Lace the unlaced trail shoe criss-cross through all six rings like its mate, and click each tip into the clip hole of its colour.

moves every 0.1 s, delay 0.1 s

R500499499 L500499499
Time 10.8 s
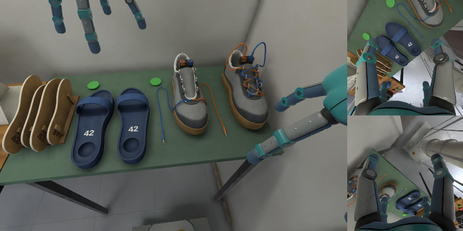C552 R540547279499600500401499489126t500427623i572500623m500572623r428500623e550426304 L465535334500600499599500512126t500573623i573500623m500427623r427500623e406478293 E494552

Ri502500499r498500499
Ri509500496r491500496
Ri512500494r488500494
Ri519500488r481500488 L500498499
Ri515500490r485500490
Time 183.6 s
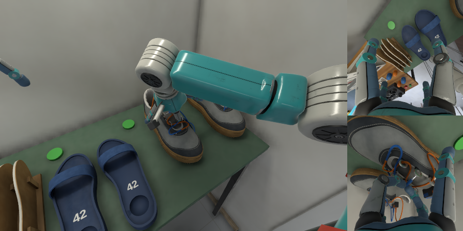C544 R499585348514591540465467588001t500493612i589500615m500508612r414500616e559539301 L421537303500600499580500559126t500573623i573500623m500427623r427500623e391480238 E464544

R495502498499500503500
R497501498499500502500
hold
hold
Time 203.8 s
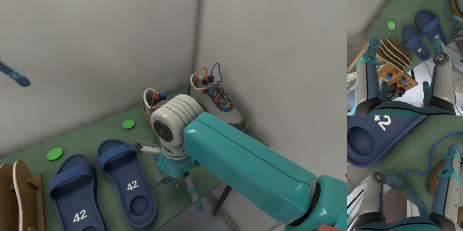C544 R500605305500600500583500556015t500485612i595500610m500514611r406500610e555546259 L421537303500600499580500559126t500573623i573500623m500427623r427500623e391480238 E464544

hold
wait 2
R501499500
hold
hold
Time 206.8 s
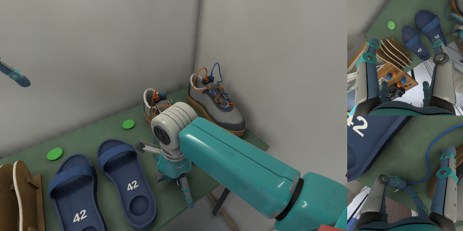C544 R499609308500600500588500547000t500494612i589500615m500507612r415500618e552546260 L421537303500600499580500559126t500573623i573500623m500427623r427500623e391480238 E464544

R500457499e500500498
R500458499e499500501
R500466500r502500501
R500479500
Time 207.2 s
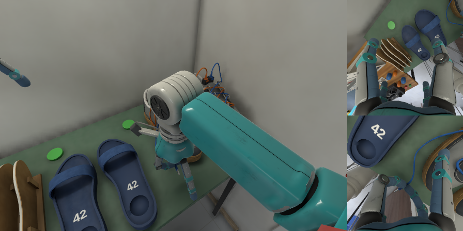C544 R499592308500600500588500547000t500494612i584500618m500507612r413500616e552546259 L421537303500600499580500559126t500573623i573500623m500427623r427500623e391480238 E464544

hold
Rr503500502
hold
hold
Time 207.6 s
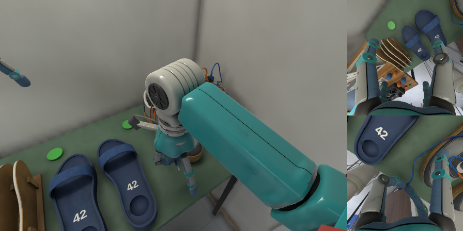C544 R499589308500600500588500547000t500494612i583500619m500507612r416500618e551545259 L421537303500600499580500559126t500573623i573500623m500427623r427500623e391480238 E464544

hold
R500499500500498500500
R499499503501495500500
R498498506502489499500
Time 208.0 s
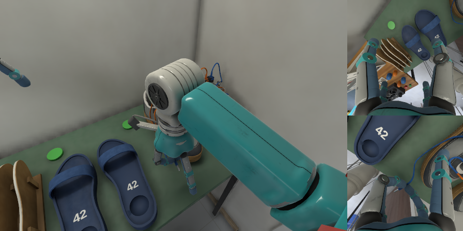C544 R499589309500600500587500549000t500494612i583500619m500507612r418500619e551545259 L421537303500600499580500559126t500573623i573500623m500427623r427500623e391480238 E464544

R496497510503483499500e499501510
R495497513505478499500e499501512
R493496516506474499500e500500515
R493494519507471499500e502500518
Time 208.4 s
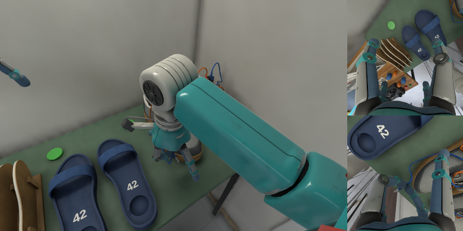C544 R497588314501600506571495570000t500494612i583500619m500507612r418500619e551546264 L421537303500600499580500559126t500573623i573500623m500427623r427500623e391480238 E464544

R492493522507467500500e503500519
R491492523507465501500e505500519
R491490523508465502500e506500518
R491488524508464503500e507499517
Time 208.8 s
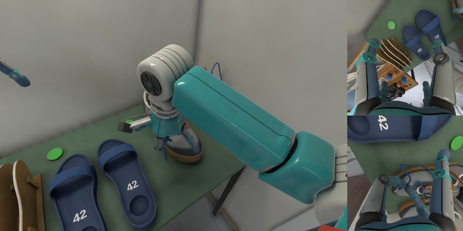C544 R493586324495599516530486595000t500494612i583500619m500507612r418500619e552546272 L421537303500600499580500559126t500573623i573500623m500427623r427500623e391480238 E464544

R492487524507464504500e506498517
R492486523506466505500e506498518
R492486522506469505500e505498518
R492485521505471506500e503497518
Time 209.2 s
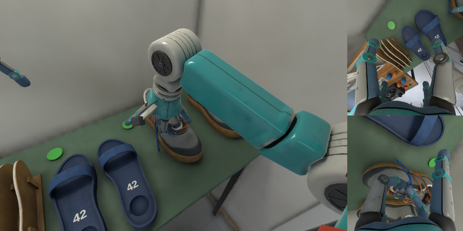C544 R489581334480596519480477595000t500494612i584500618m500507612r418500619e555545280 L421537303500600499580500559126t500573623i573500623m500427623r427500623e391480238 E464544

R493486518503473505500e501496518
R494486517503476505500e500495518
R496487515502480504500e499495516
R496489512502484504500e499496514
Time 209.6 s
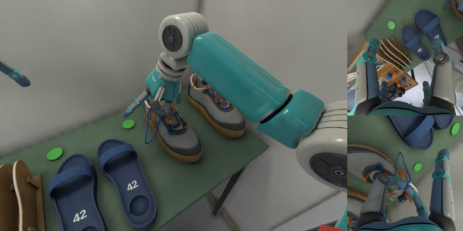C544 R485575342466593513448470580000t500494612i584500618m500507612r418500619e556544288 L421537303500600499580500559126t500573623i573500623m500427623r427500623e391480238 E464544

R497491508501488503500e499497511
R499493505501492502500e499498507
R500496502500496501500
R500498500
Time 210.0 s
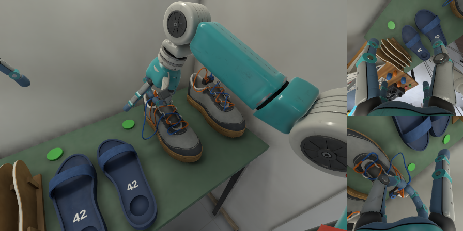C544 R484572345461592508437467571000t500494612i584500618m500507612r418500619e555542292 L421537303500600499580500559126t500573623i573500623m500427623r427500623e391480238 E464544

R500498500500500500500
hold
hold
hold
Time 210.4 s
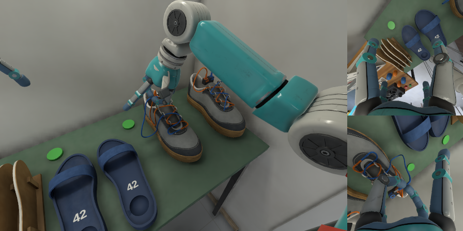C544 R484572346461592508437467570000t500494612i584500618m500507612r418500619e555542293 L421537303500600499580500559126t500573623i573500623m500427623r427500623e391480238 E464544

hold
hold
hold
R502500500
